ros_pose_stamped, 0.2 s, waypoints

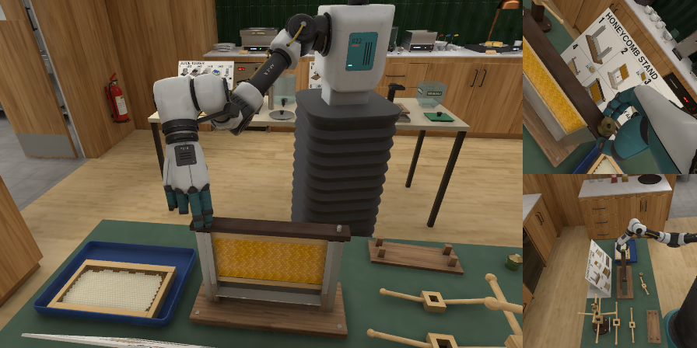R 549 -475 249, -1 -1 -100, 98 19 -1, 35, tips 15 22 125, 24 72 125, 6 72 126, -10 41 66, -21 39 59. Base. Camera 1013 -395 599, -86 7 -50, 9 100 -2
pose: {position: {x: 0.5493, y: -0.4745, z: 0.2495}, orientation: {x: 0.638, y: 0.770, z: -0.008, w: 0.000}}
gripper: {position: 0.0348}
thumb: {thumb_x: 0.0149, thumb_y: 0.0222, thumb_z: 0.1245}
index: {index_x: 0.0236, index_y: 0.0722, index_z: 0.1251}
middle: {middle_x: 0.0064, middle_y: 0.0720, middle_z: 0.1256}
ring: {ring_x: -0.0103, ring_y: 0.0405, ring_z: 0.0658}
little: {little_x: -0.0214, little_y: 0.0392, little_z: 0.0593}
base: {forward: 0.0000, left: 0.0000, turn_left: 0.000}

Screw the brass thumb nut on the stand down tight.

pose: {position: {x: 0.5504, y: -0.4746, z: 0.2503}, orientation: {x: 0.468, y: 0.884, z: -0.001, w: -0.001}}
gripper: {position: 0.0192}
thumb: {thumb_x: 0.0150, thumb_y: 0.0295, thumb_z: 0.1241}
index: {index_x: 0.0236, index_y: 0.0618, index_z: 0.1251}
middle: {middle_x: 0.0064, middle_y: 0.0637, middle_z: 0.1254}
ring: {ring_x: -0.0104, ring_y: 0.0405, ring_z: 0.0659}
little: {little_x: -0.0210, little_y: 0.0392, little_z: 0.0595}
